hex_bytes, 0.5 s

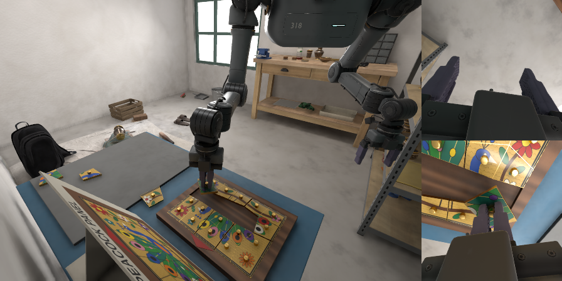R -13 424 480, -1 100 1, -99 -1 15, 11. L 620 444 621, 0 100 0, -99 0 14, 94. Base. Camera 496, 0 49 87, 100 0 0

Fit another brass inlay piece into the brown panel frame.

A284477FF80C809CABFFF800800800800800800000800800800
